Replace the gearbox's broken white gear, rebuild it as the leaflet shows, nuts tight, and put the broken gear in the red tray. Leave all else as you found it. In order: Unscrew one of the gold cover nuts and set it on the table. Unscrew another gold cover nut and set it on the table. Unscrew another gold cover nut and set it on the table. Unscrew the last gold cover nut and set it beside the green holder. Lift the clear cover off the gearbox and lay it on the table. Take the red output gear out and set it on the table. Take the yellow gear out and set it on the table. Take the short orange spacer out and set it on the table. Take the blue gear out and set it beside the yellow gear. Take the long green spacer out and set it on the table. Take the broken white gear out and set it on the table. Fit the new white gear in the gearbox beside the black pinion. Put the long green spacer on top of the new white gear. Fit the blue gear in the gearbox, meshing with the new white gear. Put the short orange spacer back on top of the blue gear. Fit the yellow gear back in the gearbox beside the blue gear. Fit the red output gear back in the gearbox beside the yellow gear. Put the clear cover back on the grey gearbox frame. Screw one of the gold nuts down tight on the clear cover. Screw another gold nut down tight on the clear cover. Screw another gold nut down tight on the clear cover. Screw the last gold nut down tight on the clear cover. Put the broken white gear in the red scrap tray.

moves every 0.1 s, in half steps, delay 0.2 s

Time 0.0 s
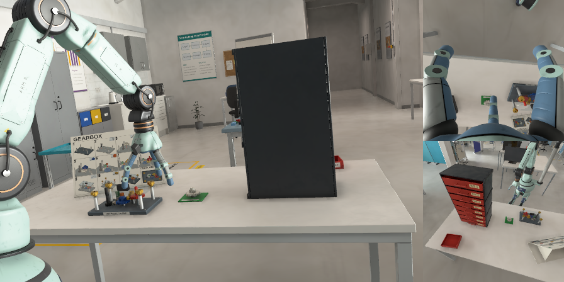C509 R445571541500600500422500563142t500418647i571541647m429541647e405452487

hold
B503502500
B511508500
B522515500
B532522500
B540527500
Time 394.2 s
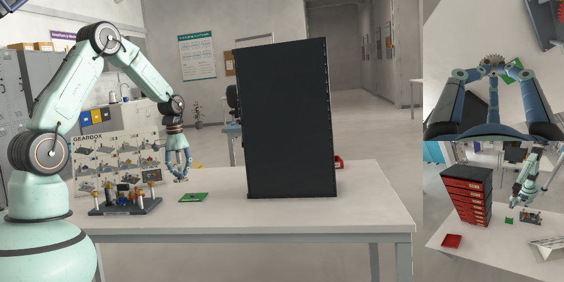C509 R459579597500600500479500598014t500486646i513508646m487508646e417459543

R452494440500480500500
R459498448498482501500
R467500459498486501500
R477502472498490501500
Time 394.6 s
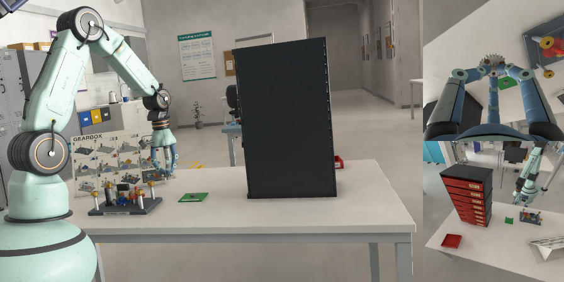C509 R449576584501600501464500593014t500486646i513508646m487508646e409452534

R487500482
R493500492498498501500
hold
hold
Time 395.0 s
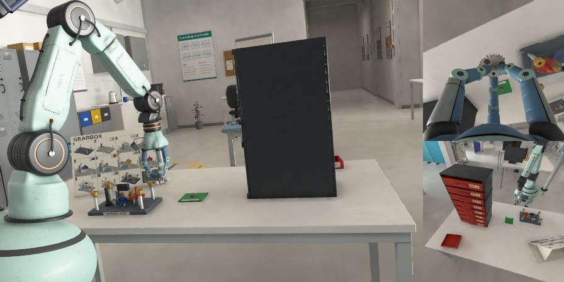C509 R445576578501600500458500591013t500486646i513508646m487508646e407450532

hold
hold
B500499500
B500497500
B501496501
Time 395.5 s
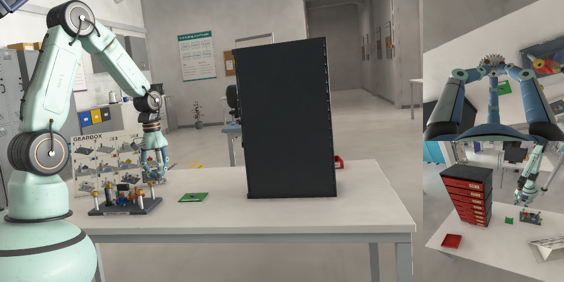C509 R445576578500600500458500591013t500486646i513508646m487508646e407450532

B501494501
B501493501
B502492501
B502491502
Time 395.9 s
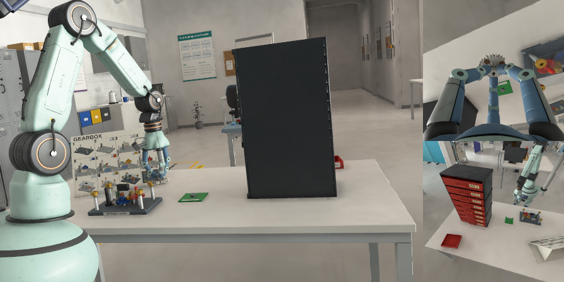C509 R447576577500600500457501591013t500486646i513508646m487508646e409450530

Rt500509496i485494492m515492492 B502490502
B502489502
B503487502
B503485503
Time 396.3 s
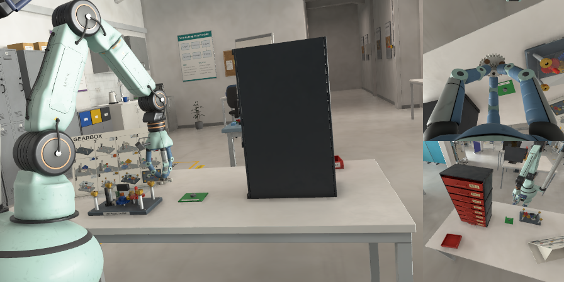C509 R450576575500600500457500590013t500486646i513508646m487508647e413450529

B503484503
B504484503
B504483503
B504481503
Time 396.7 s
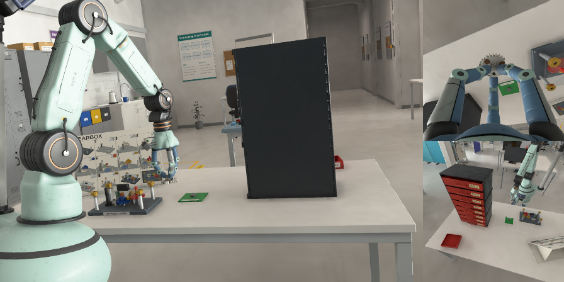C509 R455576573500600500456500590013t500487646i513509646m487508647e417450526

B504480503
B505479504
B505477504
B505476504
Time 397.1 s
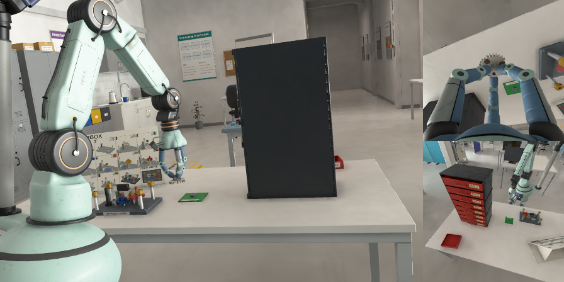C509 R463576569500600500455500589013t500487646i512509646m487508647e427450522

Rt500508497m516492491 B505475504
B505475505
B506474505
B506472505
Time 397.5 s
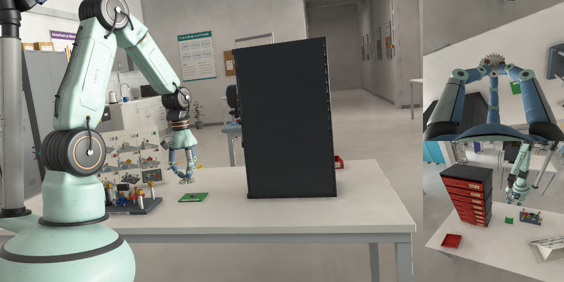C509 R471576566500600500454500589013t500487646i512509646m487508647e434450518

B506471505
B506470505
B507470505
B507469506
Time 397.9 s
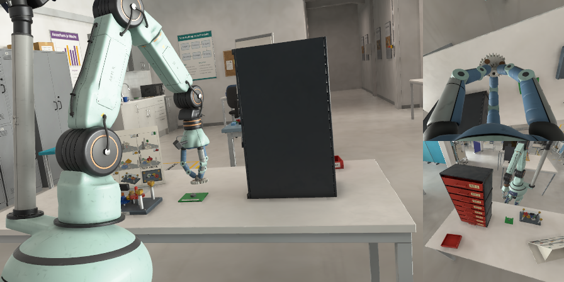C509 R482576561500600500453500588013t500487646i512509646m487508647e445450514

B507468506
B507467506
B507466506
B508465506
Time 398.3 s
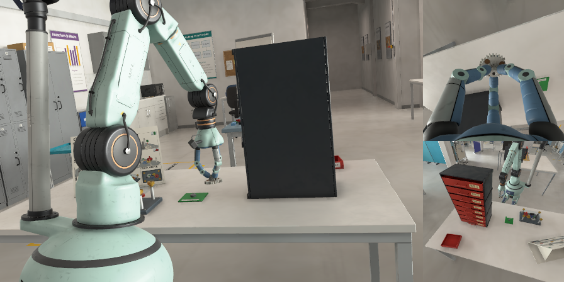C509 R493576557500600500451500587013t500487646i513509646m487508647e458450508

B508465506
B508464506
B508464506
B508464507
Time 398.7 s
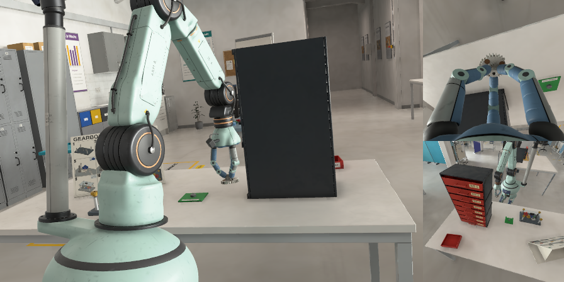C509 R507576552500600500450501586013t500487646i513509646m487508647e472450503

B508463507
B508462507
B508461507
B508461507
